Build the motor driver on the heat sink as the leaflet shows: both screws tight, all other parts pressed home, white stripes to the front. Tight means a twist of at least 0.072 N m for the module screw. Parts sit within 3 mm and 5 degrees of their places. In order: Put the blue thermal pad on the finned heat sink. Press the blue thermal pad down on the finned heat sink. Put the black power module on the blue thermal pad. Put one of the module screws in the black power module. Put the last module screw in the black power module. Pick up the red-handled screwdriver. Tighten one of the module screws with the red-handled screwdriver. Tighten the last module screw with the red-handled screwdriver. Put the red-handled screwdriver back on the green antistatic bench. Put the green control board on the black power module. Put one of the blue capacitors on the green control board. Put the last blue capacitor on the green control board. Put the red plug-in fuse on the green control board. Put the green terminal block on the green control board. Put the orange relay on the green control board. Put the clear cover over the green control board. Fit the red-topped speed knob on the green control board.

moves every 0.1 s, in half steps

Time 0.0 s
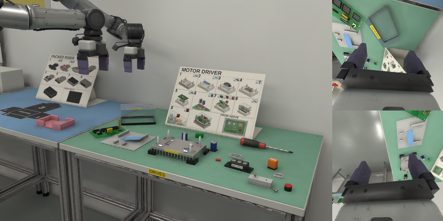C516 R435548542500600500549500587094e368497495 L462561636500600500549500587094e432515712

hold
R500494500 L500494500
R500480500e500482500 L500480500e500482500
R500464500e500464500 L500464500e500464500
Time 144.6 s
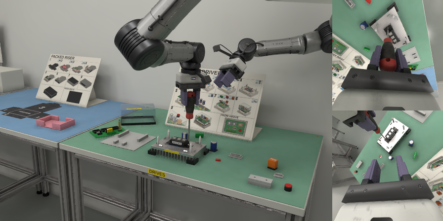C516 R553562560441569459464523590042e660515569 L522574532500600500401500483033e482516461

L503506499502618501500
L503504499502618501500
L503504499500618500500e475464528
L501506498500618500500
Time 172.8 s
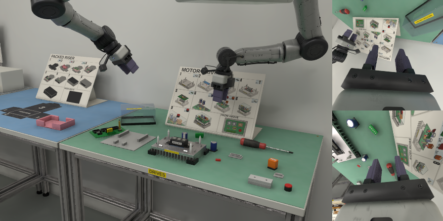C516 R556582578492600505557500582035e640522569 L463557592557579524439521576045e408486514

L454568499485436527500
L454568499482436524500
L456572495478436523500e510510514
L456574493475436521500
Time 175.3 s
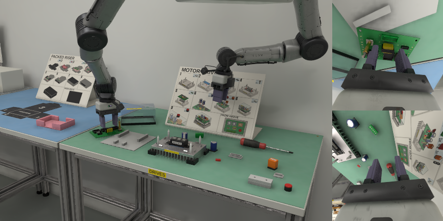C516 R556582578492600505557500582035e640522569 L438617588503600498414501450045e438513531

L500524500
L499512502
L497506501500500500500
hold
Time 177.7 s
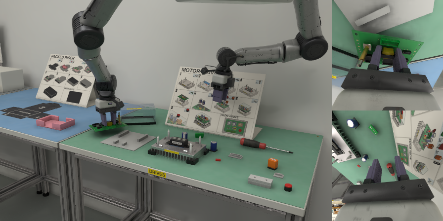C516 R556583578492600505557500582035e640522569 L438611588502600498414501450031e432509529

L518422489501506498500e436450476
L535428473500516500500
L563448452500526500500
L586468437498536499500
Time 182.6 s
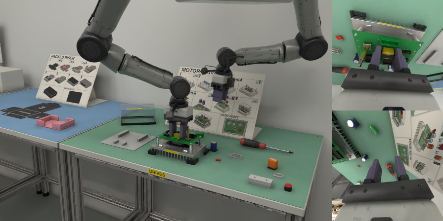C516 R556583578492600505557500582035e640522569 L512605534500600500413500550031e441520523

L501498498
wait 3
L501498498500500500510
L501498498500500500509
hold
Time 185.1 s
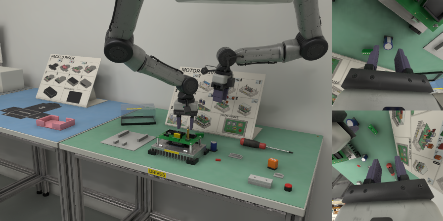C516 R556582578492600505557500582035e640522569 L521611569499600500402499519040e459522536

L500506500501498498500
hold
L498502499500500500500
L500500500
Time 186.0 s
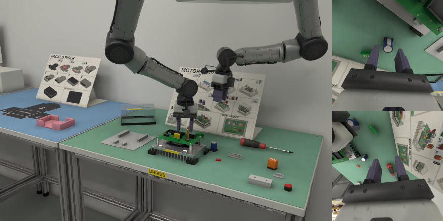C516 R556582578492600505557500582035e640522569 L520614568500600500402500519040e460523535

L500532494500504500500
L501522498
L500512500
L500504500
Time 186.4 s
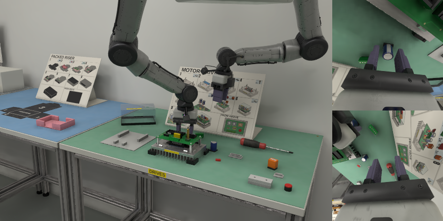C516 R556582578492600505557500582035e640522569 L520618568500600500402500521040e463525534

hold
hold
L500500500500500500475
hold
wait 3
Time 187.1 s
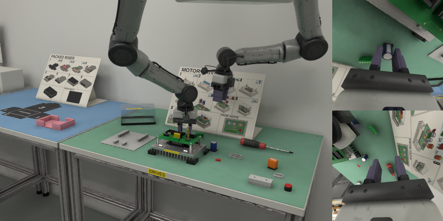C516 R556582578492600505557500582035e640522569 L520618568500600500402500521025e463525534

hold
hold
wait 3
L498474499e482488509
L495444494500502500500e461476511
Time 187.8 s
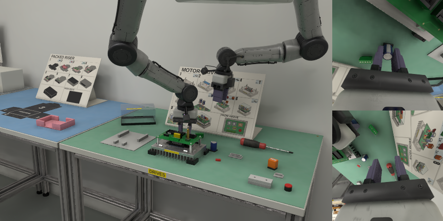C516 R556583578492600505557500582035e640522569 L521616568500600500402500520024e461524535

L482420476500512500500e436468505
L469412451499520502500e418464496
L453418429499528502500e411460483
L446434418498534499500e413460475
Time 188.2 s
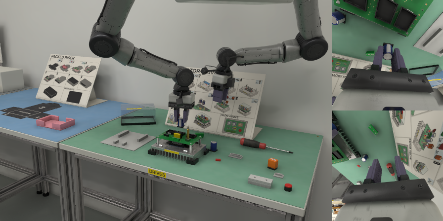C516 R556582578492600505557500582035e640522569 L514598558500600501406499534024e445516534

L450472426498530499500e437474472
L463508445497522501500
L483522467497512501500
L495520488500504500500
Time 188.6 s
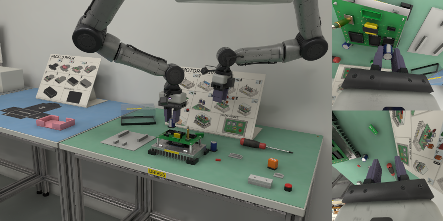C516 R556583578492600505557500582035e640522569 L506596546500600500413500549024e436513529

L498512499
L498506499
hold
hold
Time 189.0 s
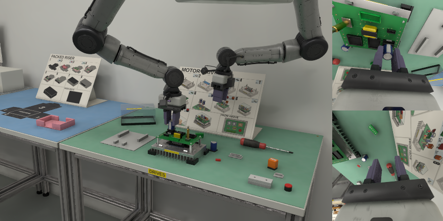C516 R556582578492600505557500582035e640522569 L506598546500600500413500549024e436514528

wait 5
L501500503500502500500
L501502504500504500500
L501506504
L499508502
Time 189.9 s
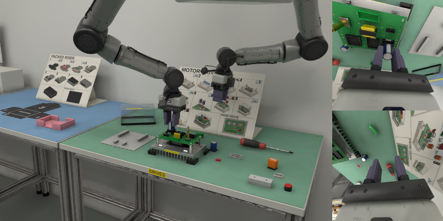C516 R556582578492600505557500582035e640522569 L506599547499600500414500551024e436514529

L500508500
L500508500
L500506500
L500506500
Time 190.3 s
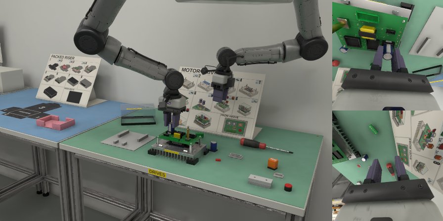C516 R556583578492600505557500582035e640522569 L506601547500600500414500551024e437514528

hold
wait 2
L500506500
L500512500
L500516500
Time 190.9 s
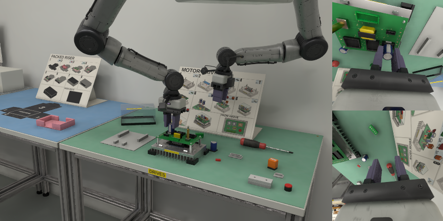C516 R556582578492600505557500582035e640522569 L506601547500600500414500551024e437515528

L500518500
L499518502
hold
L500510500
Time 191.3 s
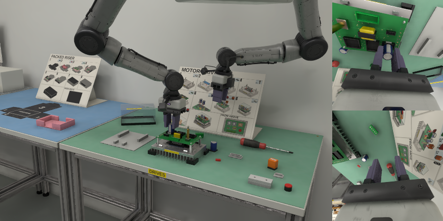C516 R556583578492600505557500582035e640522569 L506601546500600500414500551024e438515528

L500504500
L501500503
L501498503
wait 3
L501498503500500500515
hold
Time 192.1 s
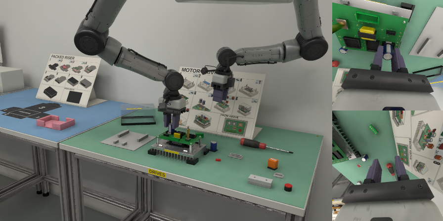C516 R556582578492600505557500582035e640522569 L506601547500600500414500551024e437515528

hold
hold
hold
hold
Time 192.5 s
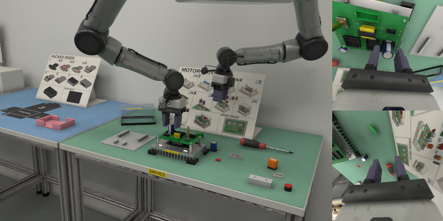C516 R556582578492600505557500582035e640522569 L506601547500600500414500551039e437515528

L499500497
hold
hold
hold
L500482500
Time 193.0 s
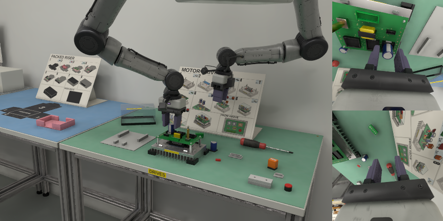C516 R556582578492600505557500582035e640522569 L506601547500600500414500551039e437515528

L500460500e485482508
L500438500e479472512
L500428500e476470511
L500436500e481476509
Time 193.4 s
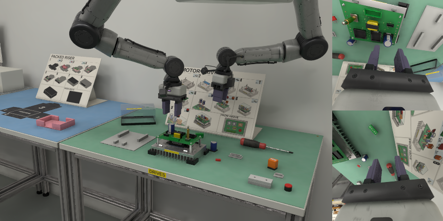C516 R556583578492600505557500582035e640522569 L506587547500600500414500551039e433510530

L500454500e486482506
L499476502e492490504
hold
L500500500
hold
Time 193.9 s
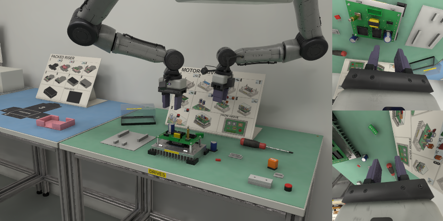C516 R556582578492600505557500582035e640522569 L506582547500600500414500551039e431507531

B499499500
B494495500
B484487500
B473477500
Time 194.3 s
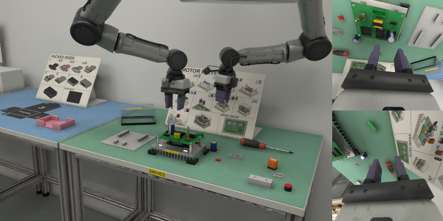C516 R560582575492600505557500582035e643522567 L510582544500600500414500551039e435507529

B465470499
B458465499
B455462499
B455462500
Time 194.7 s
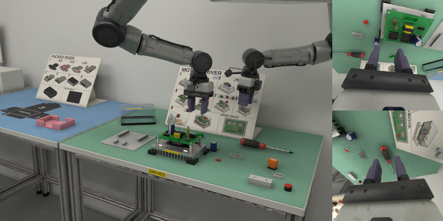C516 R583583563492600505557500582035e664522556 L533582532500600500414500551039e455507518

B458465500
B464469500
B472476499
B482485499
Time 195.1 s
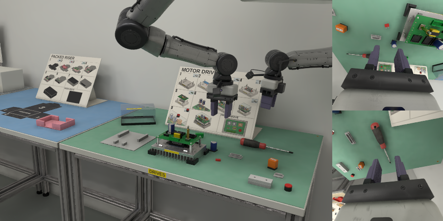C516 R600583554492600505557500582035e682522545 L550582522500600500414500551039e473507508

hold
hold
hold
hold
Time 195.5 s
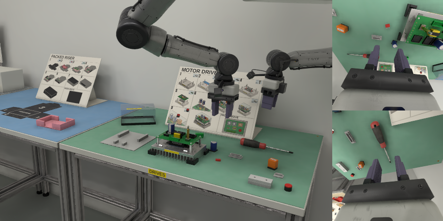C516 R600582554492600505557500582035e684522544 L550582522500600500414500551039e475507507

hold
hold
hold
L499518516500510500500
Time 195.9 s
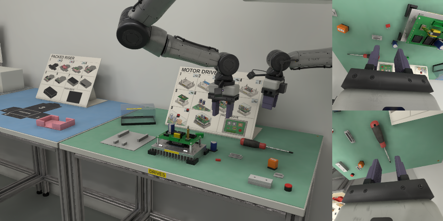C516 R600583553492600505557500582035e684522544 L550583523500600500415500552039e475507507

L496538534500520500500
L494560553500530500500
L495576563500538500500
L495582563500540500500
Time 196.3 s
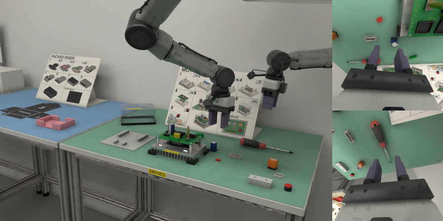C516 R600582553492600505557500582035e684522544 L549597535499600500430500571039e481508512

L495578557501534498500e547510531
L496564539501524498500
L496544526502516501500
L499526510
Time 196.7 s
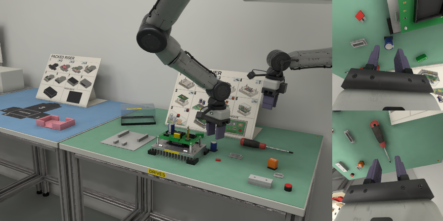C516 R600582553492600505557500582035e684522544 L548610542500600500443500582039e490511517

L499514504500502500500
hold
L500502500
hold
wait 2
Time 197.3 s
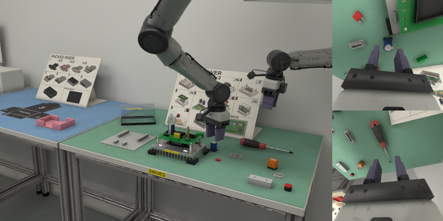C516 R600582553492600505557500582035e684522544 L548611543500600500443500582039e491512517

L498520499500496500500
L496538499502494501500
L499534497
L498520499500498500500
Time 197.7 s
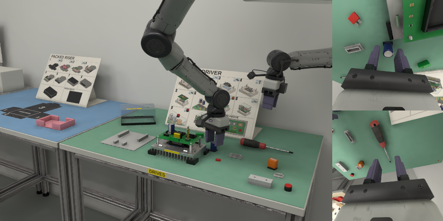C516 R600583553492600505557500582035e684522544 L548617542500600500441499581039e494515515

L497510501
L500504500
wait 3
L500500500500500500477
hold
hold
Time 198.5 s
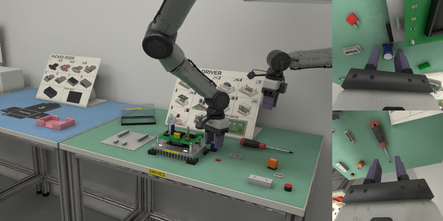C516 R600582553492600505557500582035e684522544 L547618542500600500441500580039e495516515

hold
hold
hold
hold
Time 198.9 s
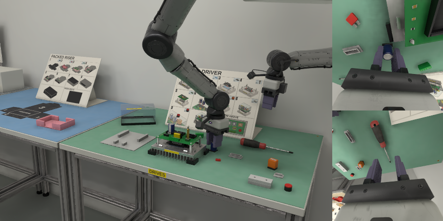C516 R600582553492600505557500582035e684522544 L547618542500600500441500580023e495516515

hold
hold
L500500500500500500490
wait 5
L500476500
L500450500500498500500e469472511
L491432501500492500500e459464510
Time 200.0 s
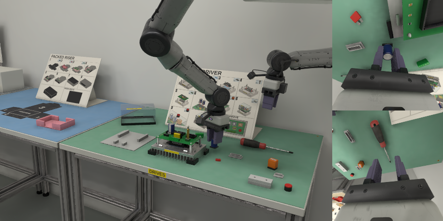C516 R600583553492600505557500582035e684522544 L548613542500600501440499580023e492513516

L485426500500482500500e452464500
L473434498500460500500e448472484
L463446499500442500500e448482471
L456456499500434500500e450488464
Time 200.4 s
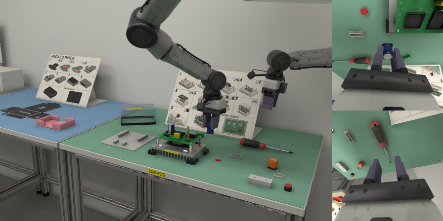C516 R600582554492600505557500582035e684522544 L542598542500600501420499560023e480507513

L456462499500434500500e453490462
L456466499498434499500e457492462
L456468499498434499500e462492459
L454474499500434500500e466492460
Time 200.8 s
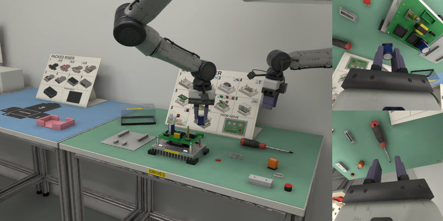C516 R600582554492600505557500582035e684522544 L532590542500600500401500514023e471505505

L456478499502434501500
L456484499500436500500
L458488500501436498500
L456490499500434500500
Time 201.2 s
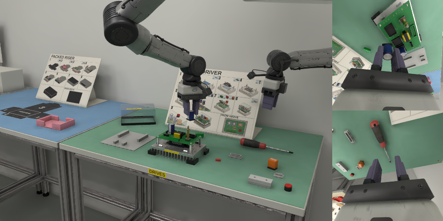C516 R600582554492600505557500582035e684522544 L523586542500600500406500465023e465504496

L456494499500438500500e482496469
L465514500500448500500
L475536501500462500500
L488550498502480501500
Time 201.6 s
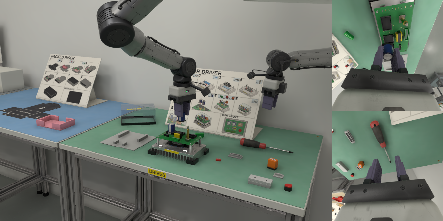C516 R600582554492600505557500582035e684522544 L515589542500600500428500431023e464506490

L496552501502492501500
L500538500
L500520500
L500510500
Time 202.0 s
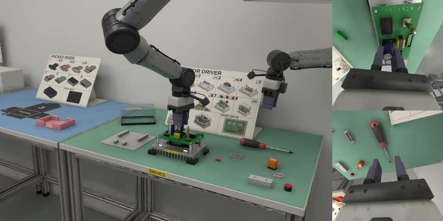C516 R600582553492600505557500582035e684522544 L514598542500600501430500428023e467509490

hold
hold
L500500500
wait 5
L498500499498502499500
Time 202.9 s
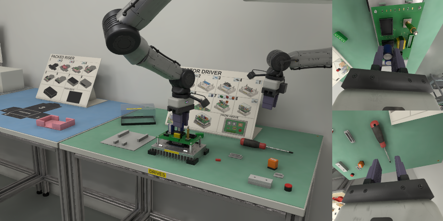C516 R600582553492600505557500582035e684522544 L514598542500600501430500429023e467510490

L498502499
L498506499
L500510500
L500508500
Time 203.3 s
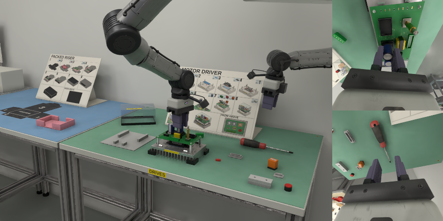C516 R600583553492600505557500582035e684522544 L514600542500600500429500429023e468510490

L500506500
L498506499
L500506500
hold
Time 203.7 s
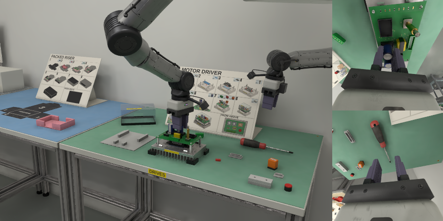C516 R600582553492600505557500582035e684522544 L514601542500600500429500429023e468511490

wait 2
L500506500
L500512500
L500516500
L500520500
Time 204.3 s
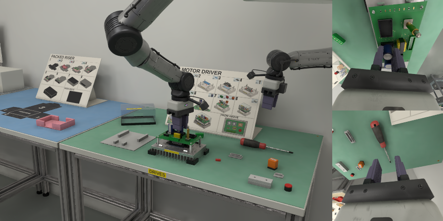C516 R600583553492600505557500582035e684522544 L514601542500600499429500429023e469511490

hold
L500518500
L500510500e501500504
L500504500
